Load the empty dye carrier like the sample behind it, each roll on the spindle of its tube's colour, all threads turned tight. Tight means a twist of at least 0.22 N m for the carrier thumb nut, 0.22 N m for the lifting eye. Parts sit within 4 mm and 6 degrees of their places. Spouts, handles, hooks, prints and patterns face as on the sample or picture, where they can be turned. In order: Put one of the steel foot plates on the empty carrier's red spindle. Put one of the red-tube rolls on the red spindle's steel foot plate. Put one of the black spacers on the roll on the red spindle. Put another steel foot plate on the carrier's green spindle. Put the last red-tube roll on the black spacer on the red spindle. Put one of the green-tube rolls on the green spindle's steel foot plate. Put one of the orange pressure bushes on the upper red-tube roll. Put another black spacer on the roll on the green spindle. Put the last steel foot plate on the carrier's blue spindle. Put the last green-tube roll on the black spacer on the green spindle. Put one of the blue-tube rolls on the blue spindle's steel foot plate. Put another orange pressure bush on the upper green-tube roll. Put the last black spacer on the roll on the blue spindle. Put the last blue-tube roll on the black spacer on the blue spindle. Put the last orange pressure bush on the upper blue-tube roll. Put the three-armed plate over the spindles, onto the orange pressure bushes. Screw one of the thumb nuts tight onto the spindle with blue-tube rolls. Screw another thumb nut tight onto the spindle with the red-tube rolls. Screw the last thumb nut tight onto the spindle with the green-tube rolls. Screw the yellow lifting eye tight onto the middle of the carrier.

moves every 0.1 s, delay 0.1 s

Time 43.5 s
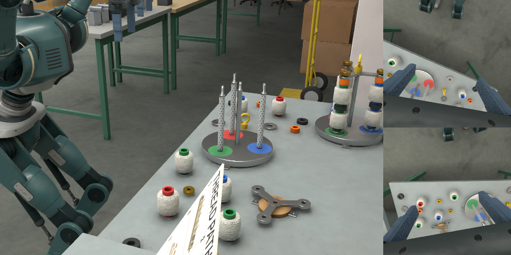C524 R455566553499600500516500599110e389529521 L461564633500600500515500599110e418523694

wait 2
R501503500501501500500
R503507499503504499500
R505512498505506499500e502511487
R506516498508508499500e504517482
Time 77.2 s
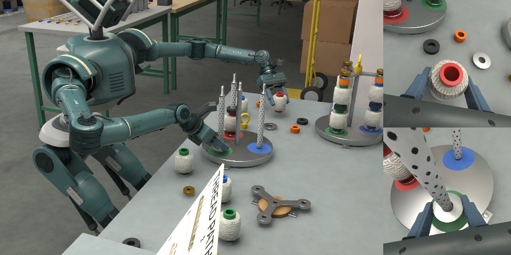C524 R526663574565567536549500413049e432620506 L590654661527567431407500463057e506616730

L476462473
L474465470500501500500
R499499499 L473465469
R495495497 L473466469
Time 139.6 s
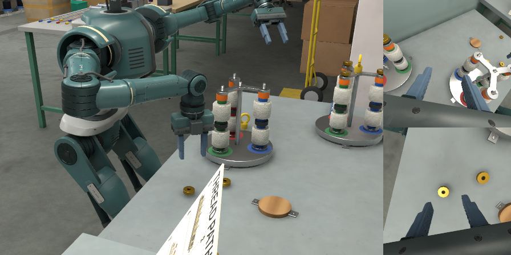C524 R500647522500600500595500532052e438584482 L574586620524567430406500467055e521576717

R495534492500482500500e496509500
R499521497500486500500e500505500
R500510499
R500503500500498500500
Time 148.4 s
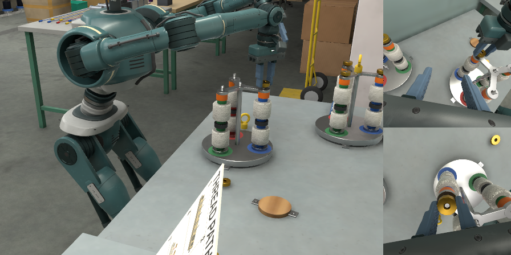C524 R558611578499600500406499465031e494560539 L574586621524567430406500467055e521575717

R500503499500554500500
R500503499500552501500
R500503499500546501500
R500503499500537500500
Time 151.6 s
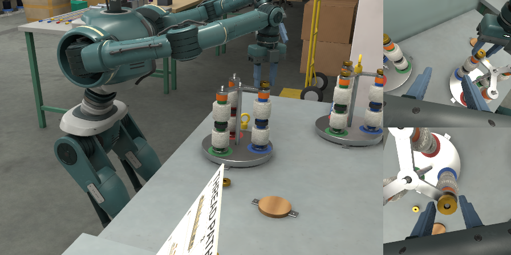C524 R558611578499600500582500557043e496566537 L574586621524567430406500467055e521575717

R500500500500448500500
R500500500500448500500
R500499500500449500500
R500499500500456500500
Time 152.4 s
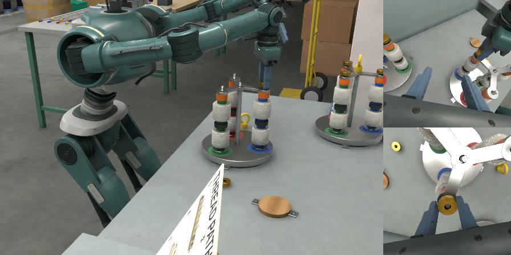C524 R558611579499600500490500599031e496568537 L574586621524567430406500467055e521575717

R500500499500549500500
R500500499500552500500
R500500499500553501500
R500500499500553501500
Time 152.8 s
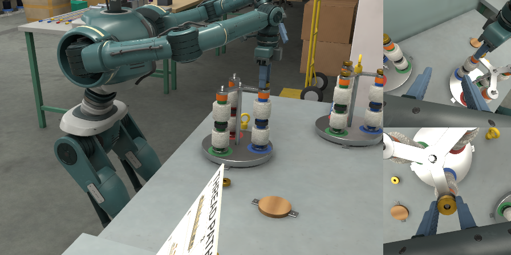C524 R558611579500600501558500581031e496567537 L574586621524567430406500467055e521575717

R500500499500553500500
R500500499499553500500
R500500499500553501500e499494501
R500500499500552501500
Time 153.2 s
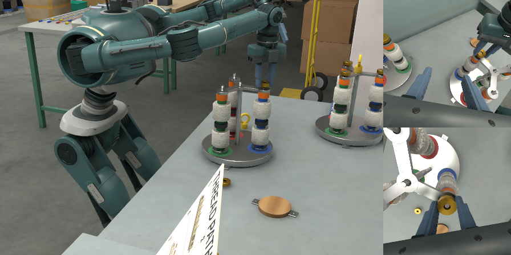C524 R558611579500600500599500515031e496565537 L574586621524567430406500467055e521575717

R500500499500553501500
R500500499500553501500
R500500499500553501500
R500500499500553501500
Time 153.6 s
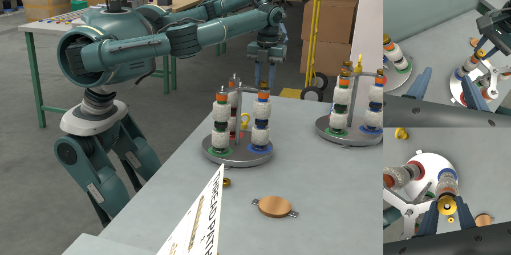C524 R558611579500600500580500440031e495564537 L574586621524567430406500467055e521575717

R500500499500552501500
R500500499500552501500
R500500499500553501500
R499500499500554501500
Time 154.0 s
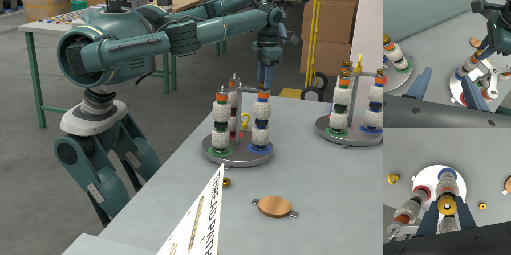C524 R558611579500600500514500401031e495563537 L574586621524567430406500467055e521575717

R500500499500553501500
R500500499500553501500
R500500499500552500500
R500500499500552500500
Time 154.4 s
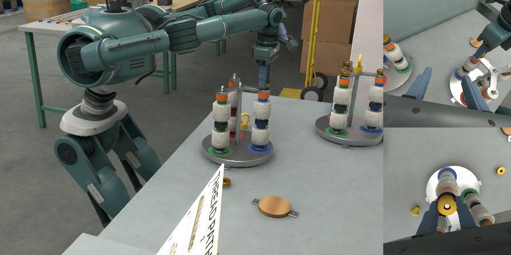C524 R558611578499600500438500421031e495561538 L574586621524567430406500467055e521575717

R500500499500553501500
R500500499500553501500e498493503
R500500499500553500500
R500500499500552501500
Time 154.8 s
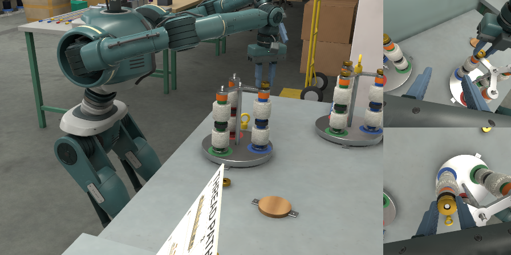C524 R558611578500600500401500489031e494559538 L574586621524567430406500467055e521575717

R500500499500551501500
R500500499500545500500
R500500499500536501500
R500500499500520501500
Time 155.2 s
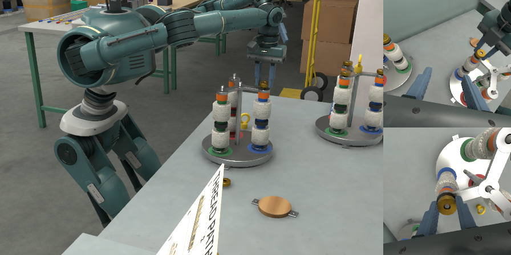C524 R558611578500600500417499556031e494557539 L574586621524567430406500467055e521575717

hold
hold
R500500499500486500512
R500500499500471500500
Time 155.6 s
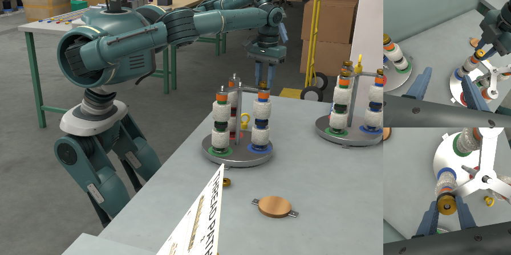C524 R558611578500600500423499563031e494557539 L574586621524567430406500467055e521575717

R500500500500459500500
R500500501500451500500
R500500500500448500500
R500500500500448500500
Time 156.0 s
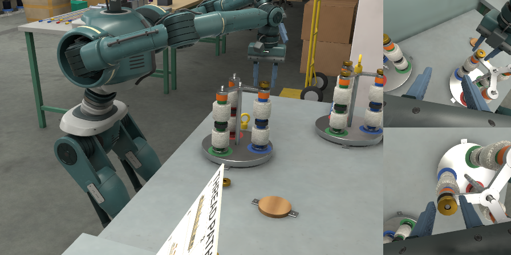C524 R558611578499600500400499504043e494559538 L574586621524567430406500467055e521575717

R500500500500448500500
R500500501500448500500
R500501500500448500500
R500500500500447500500
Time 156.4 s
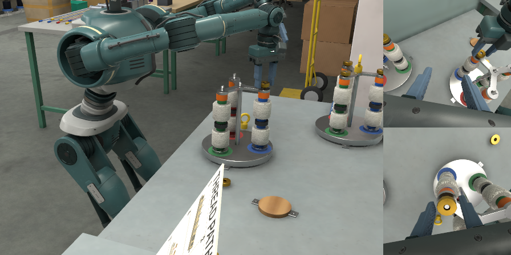C524 R558611578499600500427500432043e495561538 L574586621524567430406500467055e521575717

R500500500500447500500
R500500500500448499500
R500500500500448499500
R500500500500447500500
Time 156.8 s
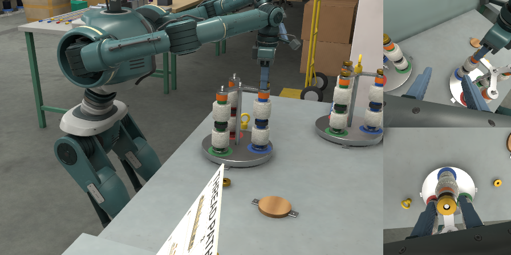C524 R558612578500600500496500400043e495563537 L574586621524567430406500467055e521575717

R500500500500447500500
R500500500500448500500
R500500500500448500500
R500500500500447500500
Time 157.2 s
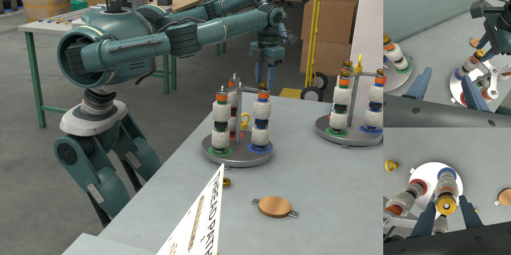C524 R558611578499600500561500421043e495564537 L574586621524567430406500467055e521575717

R500500500500447500500
R500500500500447500500
R500500500500448500500
R500500500500448500500
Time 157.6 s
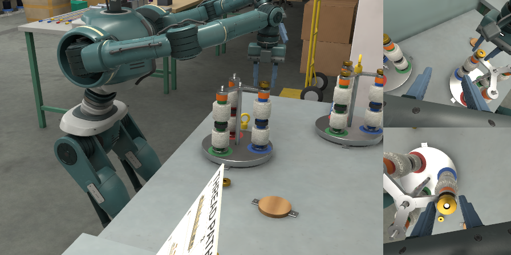C524 R558611578500600500600500498043e496566537 L574586621524567430406500467055e521575717

R500500500500448500500
R500500500500447500500
R500500500500447500500
R500500500500447500500
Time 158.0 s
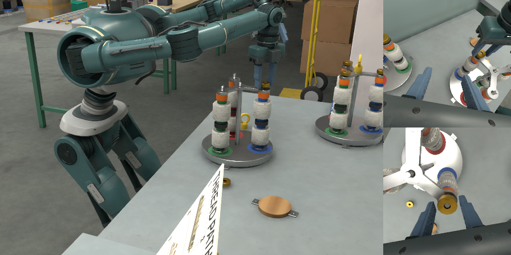C524 R558611578500600500572500570043e496567537 L574586621524567430406500467055e521575717

R500500500500448500500
R500500500500449500500
R500500500500456500500
R500501500500468500460
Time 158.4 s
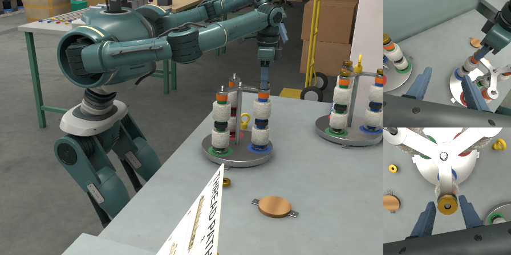C524 R558611578500600500503500600043e496568537 L574586621524567430406500467055e521575717

R500501500500494500460
R500500500500520501462
R500500499500540501500
R500500499500549500500
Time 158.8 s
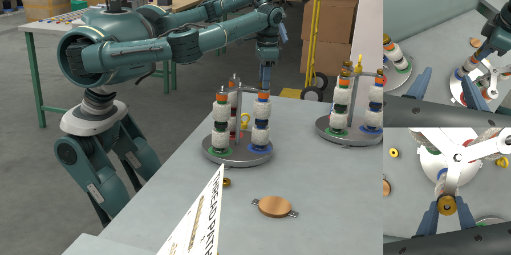C524 R558612579499600500506500600031e496568537 L574586621524567430406500467055e521575717

R500500499499552500500
R500500499499553500500e499494501
R500500499500553500500
R500500499500553500500
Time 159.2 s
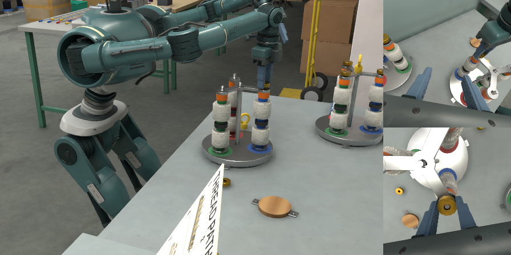C524 R558612579499600501575500566031e496566537 L574586621524567430406500467055e521575717

R500500499499553501500
R500500499500553501500
R500500499500552500500
R500500498499552501500
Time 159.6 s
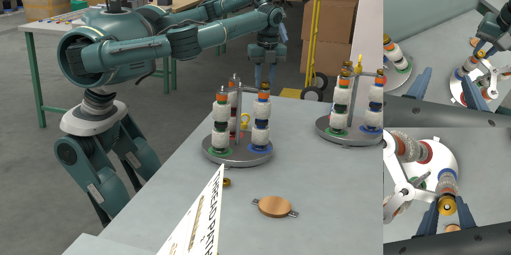C524 R558612579500600501600501493031e496565537 L574586621524567430406500467055e521575717

R500500499499552501500
R500500499500553501500
R500500499500553500500
R499500499500552501500
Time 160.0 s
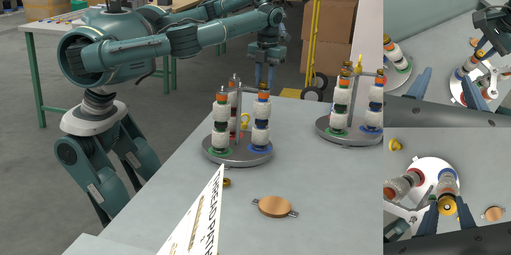C524 R558612579500600500565501424031e495564537 L574586621524567430406500467055e521575717

R499500499500553501500
R499500499500553501500
R499500499500553501500
R499500499500552501500
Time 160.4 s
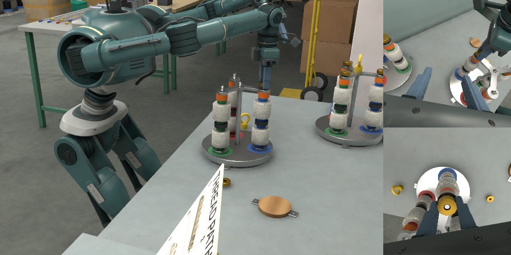C524 R558612579500600500492500400031e495563537 L574586621524567430406500467055e521575717

R499500499500552501500
R499500499500553501500e499493502
R499500499500553501500
R499500499500552501500
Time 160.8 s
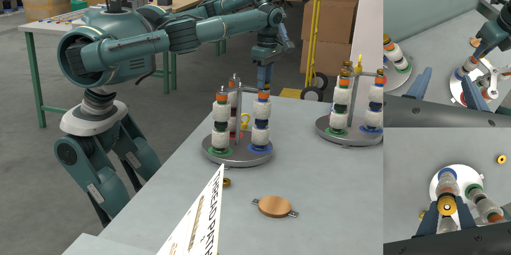C524 R558612578500600500423500436031e495560538 L574586621524567430406500467055e521575717

R500500499500552501500
R500500499500552501500
R500500499500553501500
R500500499500552501500
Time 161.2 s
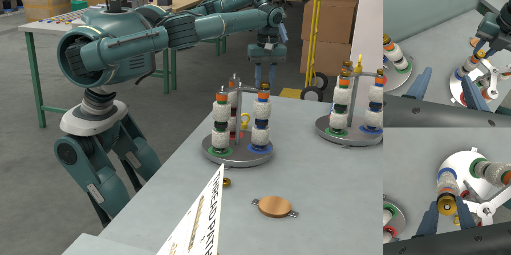C524 R558612578500600500400500509031e494559538 L574586621524567430406500467055e521575717

R500500499500544501500
R500500499500535501500
R500499499500520501500
hold
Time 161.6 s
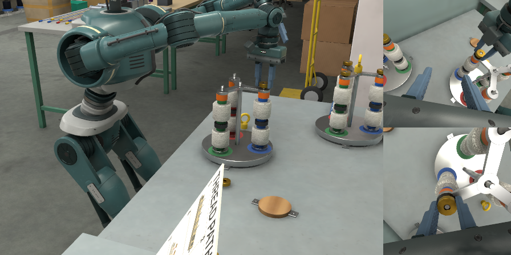C524 R558612578500600500420500560031e494557539 L574586621524567430406500467055e521575717

hold
R500499499500486500512
R500499499500471500500
R500500500500459501500
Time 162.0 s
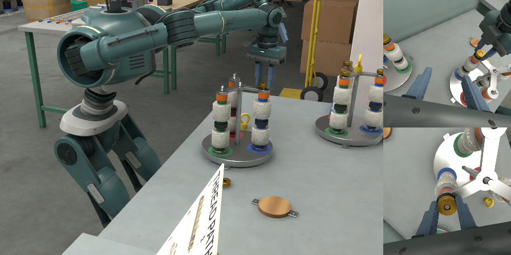C524 R558612578500600500416500554038e494558538 L574586621524567430406500467055e521575717

R500501501500451500500
R500500501500447500500
R500500500500447500500
R500500500500448500500
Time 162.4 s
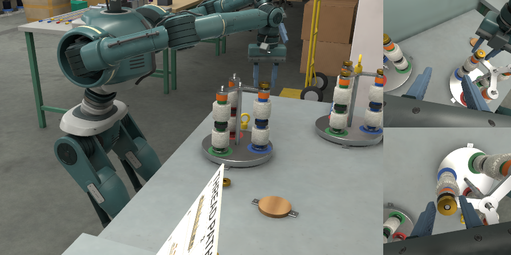C524 R558612578499600500401499484043e495560538 L574586620524567430406500467055e521575717

R500500500500448500500
R500500500500448500500
R500500500500448500500
R500500500500448500500
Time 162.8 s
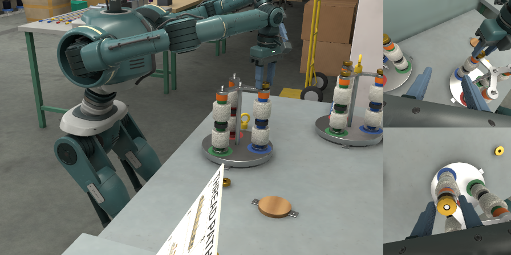C524 R558612578499600500441499419043e495562538 L574586621524567430406500467055e521575717

R500500500501447500500
R500500500501448500500
R500500500500448499500
R500500500500448499500
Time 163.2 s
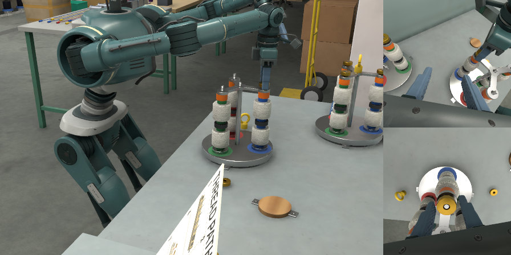C524 R558612578499600500517500401043e495564537 L574586620524567430406500467055e521575717

R500500500500448500500
R500500500500448500500
R500500501500447500500
R500500500500448500500
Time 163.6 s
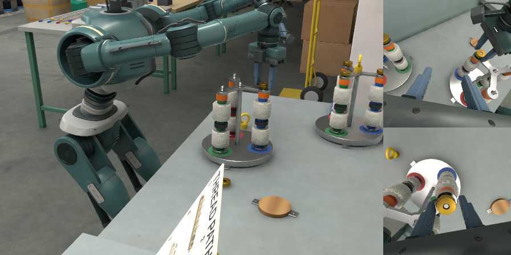C524 R558612578499600500582501442043e496565537 L574586621524567430406500467055e521575717

R500500500500448500500
R500501500500447500500
R500500500500447500500
R500500500500448500500
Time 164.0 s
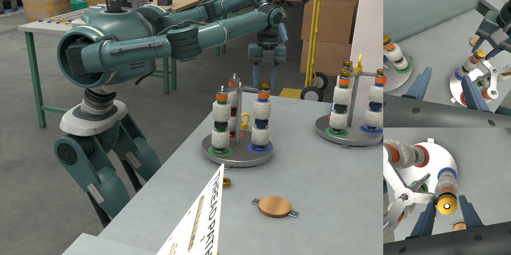C524 R558612578499600500600501508043e496566537 L574586621524567430406500467055e521575717

R500500500500447500500
R500500500500448500500
R500500500501448500500
R500500500500448500500
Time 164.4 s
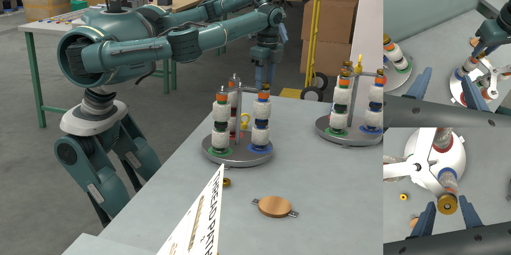C524 R558612578499600500557500582043e496568537 L574586621524567430406500467055e521575717

R500500500500449500500
R500500500500455500500
R500500500500467500460
R500500500500494500460
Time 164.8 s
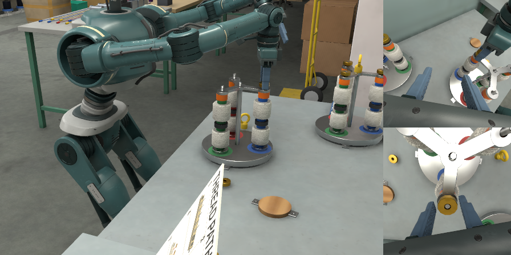C524 R558612578499600500490500600042e496568537 L574586621524567430406500467055e521575717

R500500500500521500461
R500500499500540500500
R500500499500549500500
R500500499500552500500e499494500
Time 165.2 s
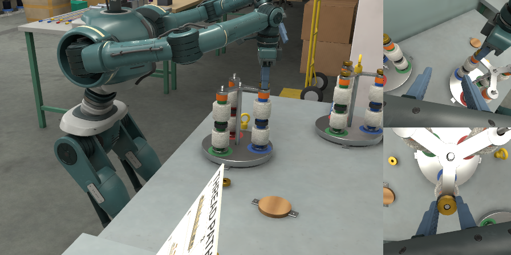C524 R558612579499600500516500599031e496568537 L574586621524567430406500467055e521575717

R500500499500552500500
R500500499500553501500
R500500499500553501500
R500500499500552500500
